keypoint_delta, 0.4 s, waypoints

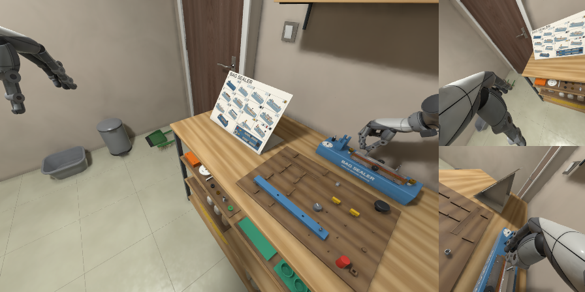R 568 429 504, -3 100 4, -49 -4 87, 1, tips 17 42 134, 26 58 135, 6 62 135, -11 47 60. L -373 155 357, 0 100 0, -6 0 -100, 104, tips 9 10 133, 25 -112 135, 6 -113 135, -11 -113 131. Base. Camera 569, 0 65 76, 100 0 0

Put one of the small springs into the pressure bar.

R531501501499500505506501499t498507498i499497499m500495499r500500500 L500500500 B500500500
